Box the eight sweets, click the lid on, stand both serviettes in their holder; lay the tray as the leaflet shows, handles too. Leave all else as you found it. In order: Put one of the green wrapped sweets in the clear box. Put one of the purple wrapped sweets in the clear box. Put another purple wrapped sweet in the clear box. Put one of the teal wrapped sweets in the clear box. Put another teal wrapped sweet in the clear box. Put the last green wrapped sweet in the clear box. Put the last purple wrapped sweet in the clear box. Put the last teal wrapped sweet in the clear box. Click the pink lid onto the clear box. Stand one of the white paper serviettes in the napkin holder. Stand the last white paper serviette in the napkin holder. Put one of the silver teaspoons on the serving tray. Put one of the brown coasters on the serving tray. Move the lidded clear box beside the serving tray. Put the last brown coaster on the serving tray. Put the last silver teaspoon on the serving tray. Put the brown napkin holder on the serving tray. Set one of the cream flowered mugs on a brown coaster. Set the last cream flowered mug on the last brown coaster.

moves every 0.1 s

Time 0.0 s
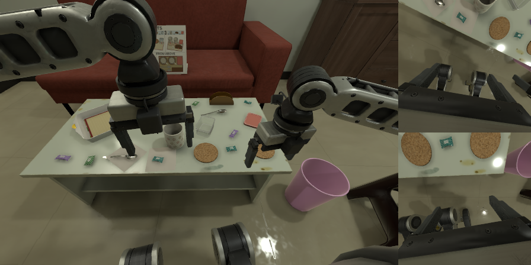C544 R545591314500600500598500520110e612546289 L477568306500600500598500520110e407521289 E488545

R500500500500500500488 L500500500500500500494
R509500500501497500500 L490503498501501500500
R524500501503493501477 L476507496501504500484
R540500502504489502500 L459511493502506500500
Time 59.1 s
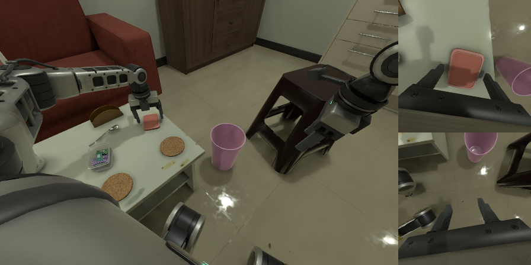C547 R565581316487599511566500575059e606551252 L442626382500600500597500525093e408546322 E528548

L500513500500500500474
L500505500
hold
hold
L500498499
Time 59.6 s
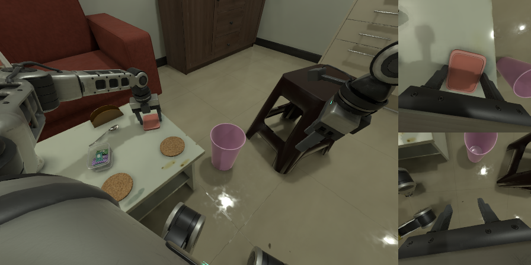C547 R565581316487599511566500575059e606551252 L442628382500600500597500525074e409548323 E528548

L502486498500501500500
L509472496500504500490
L525466487500510500500
L541468478500516500500
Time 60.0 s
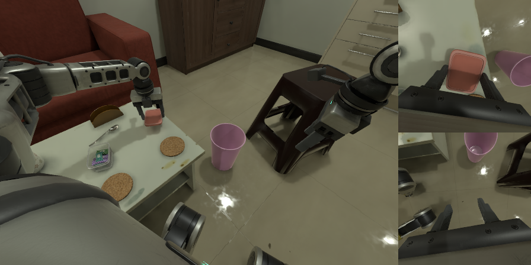C547 R565581316487599511566500575059e606551252 L449616378500600500599500515074e406544322 E528548

L549474473500519500500e506491506
L551481472499520500500
L544487476499517500500
L533492482500513500500
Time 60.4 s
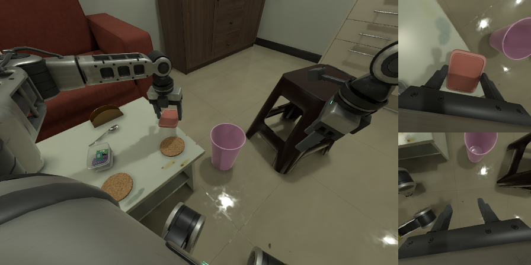C547 R565581316487599511566500575059e606551252 L469608367500600500599500488074e411542325 E528548

L518496490
hold
hold
hold
B500500503
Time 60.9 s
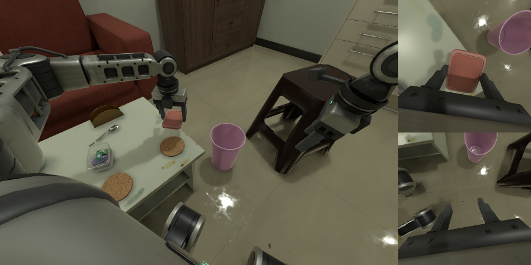C547 R565581316487599511566500575059e606551252 L472607365500600500599500484074e412542326 E528548

B500500513
L500500500500501500500 B500500527
L499500500 B500500541
R499500501 B500500553
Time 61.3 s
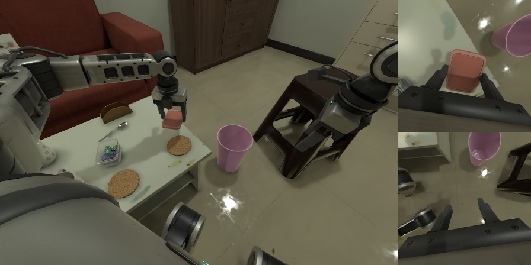C547 R565581316487599511566500575059e606551252 L472607365500600500599500484074e412542326 E528548

L499500500 B500500562
B500500568
L499500500500499500500 B500500571
B500500571
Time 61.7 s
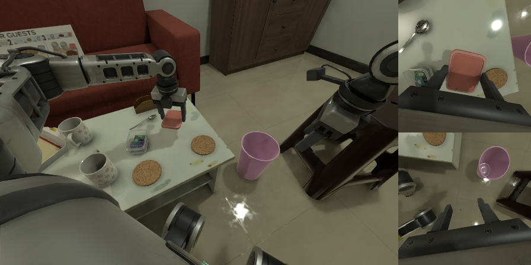C547 R565581317487599511566500575059e606551252 L472607365500600500599500484074e412542326 E528548

B500500568
B500500563
B500500555
L501500500 B500500544
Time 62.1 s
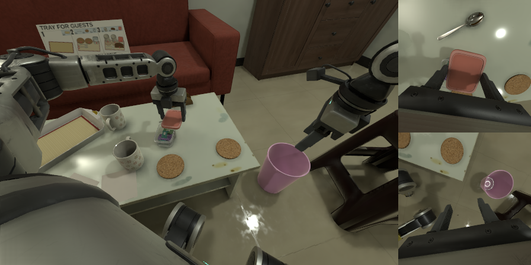C547 R565581317487599511566500575059e606551252 L472608365500600500599500484074e412542326 E528548

B500500531
L501500500 B500500517
R501500499 L501500500
hold
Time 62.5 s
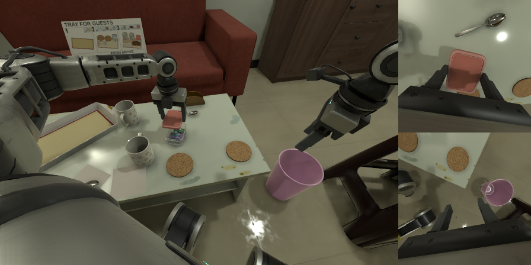C547 R565581316487599511566500575059e606551252 L472608365500600500599500484074e412542326 E528548

L501500500500501500500
hold
hold
hold
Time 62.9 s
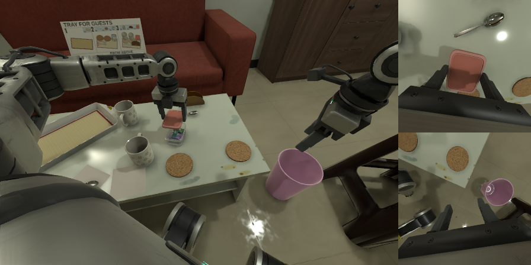C547 R565581316487599511566500575059e606551252 L472608365500600500599500484074e412542326 E528548

L502505491502500502500
L504510482504500504500
L504514481504501504500
L504516485503501503500
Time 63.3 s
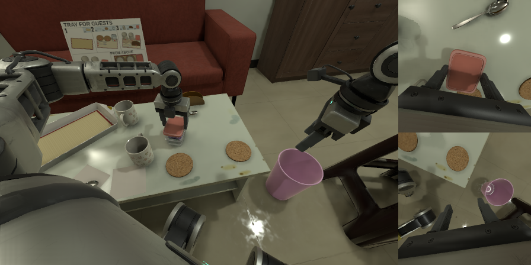C547 R565581316487599511566500575059e606551252 L474612359495600505598506483074e412544326 E528548

L503512492
L501507497
L500504500
L500502501
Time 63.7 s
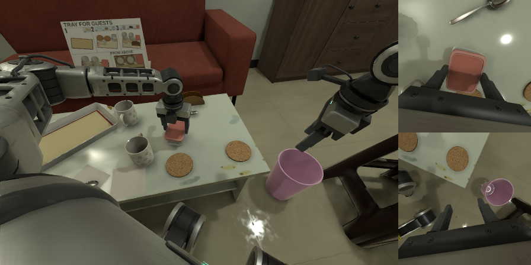C547 R565581316487599511566500575059e606551252 L474615357494600506598506483074e413545326 E528548

L500500504
L499500506
L497500505
L495500502
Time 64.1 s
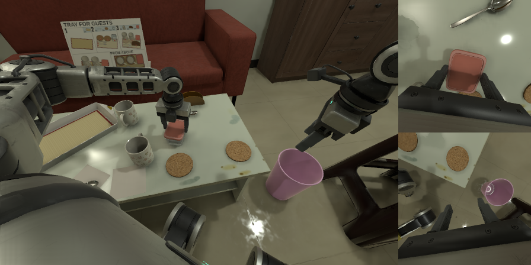C547 R565581316487599511566500575059e606551252 L474615359495600506598506483074e413545326 E528548

L496500501499500499500
L499501500497500497500
L501503500496499496500
L501504499496500496500
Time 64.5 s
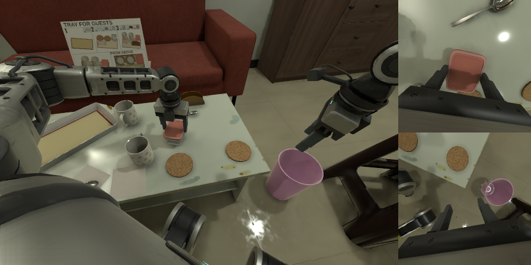C547 R565581316487599511566500575059e606551252 L473616359499600501599501483074e412545325 E528548

L500506499
L500507500
L500509500
L500512500500500500500
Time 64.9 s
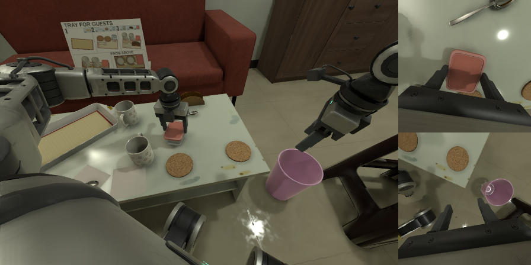C547 R565581316487599511566500575059e606552252 L473618359500600500599500483074e412546325 E528548

hold
L499512500
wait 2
L499506500
L499501499500500500513
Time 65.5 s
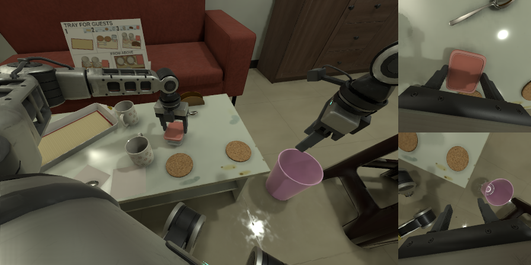C547 R565581316487599511566500575059e606552252 L473618359500600500599500483074e412546325 E528548

hold
L500500500
hold
L500497500
